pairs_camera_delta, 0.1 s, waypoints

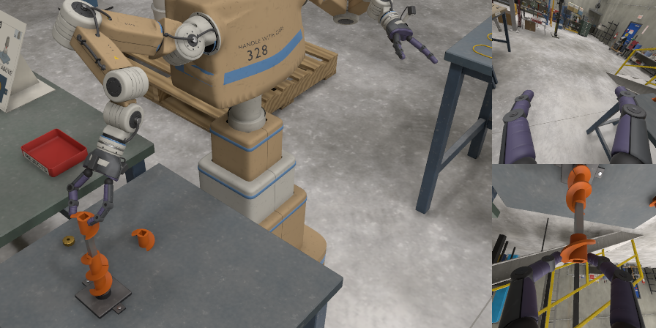R -355 111 1277, -37 93 -4, 86 33 -40, 36, tips 0 -27 146, 0 26 146. L 511 -316 1742, 37 78 -50, -82 2 -58, 126, tips 0 75 146, 0 -74 147. Base. Camera 1162, -1 -77 -63

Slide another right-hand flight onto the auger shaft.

R: position x=+1 y=+13 z=+11 rotation rx=-0.1 ry=+0.3 rz=+0.2 grip=-14 thumb thumb_x=+0 thumb_y=+25 thumb_z=-10 index index_x=+0 index_y=-36 index_z=-16 | L: position x=+1 y=+0 z=+0 rotation rx=-0.1 ry=+0.0 rz=+0.0 | base forward=+0 left=+0 turn_left=+0.0
